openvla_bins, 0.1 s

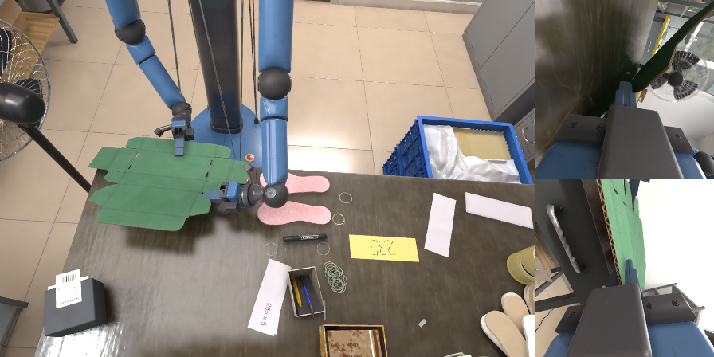R -306 -82 1134, 12 81 -58, 4 -58 -81, 7. L -185 57 995, -93 5 37, -35 -46 -82, 0. Base. Camera 973, 5 -47 -88

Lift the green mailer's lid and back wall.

128 128 128 134 128 127 1 129 123 127 128 123 130 0 128 128 128
